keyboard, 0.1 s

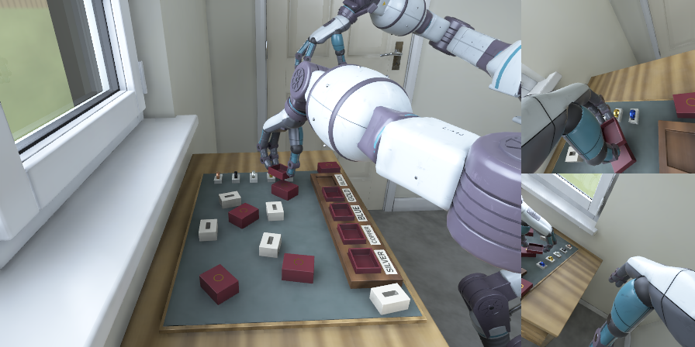R 200 187 1143, 0 100 0, -100 0 -5, 119, tips 21 -14 152, 30 130 154, 6 130 155. L 47 370 805, -3 100 -6, 64 -2 -77, 51, tips 21 -21 153, 34 -92 154, 9 -92 154. Base. Camera 452, -1 44 90, 100 1 0

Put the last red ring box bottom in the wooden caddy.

L> d20 w2 k1 e6 x15
